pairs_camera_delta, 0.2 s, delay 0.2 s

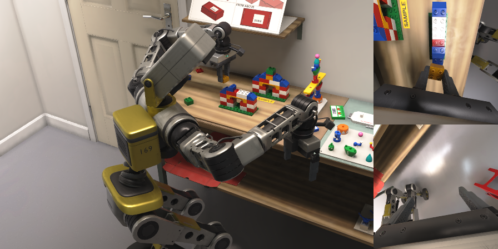R 343 126 1425, 8 83 55, 45 46 -76, 110. L 155 -198 1978, 7 83 55, -71 43 -55, 31. Base. Camera 1074, -8 -83 -55

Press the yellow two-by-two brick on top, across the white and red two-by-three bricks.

L: position x=+55 y=+21 z=-38 rotation rx=-1.1 ry=-9.7 rz=-6.5 grip=-31 | base forward=+0 left=+0 turn_left=+0.0
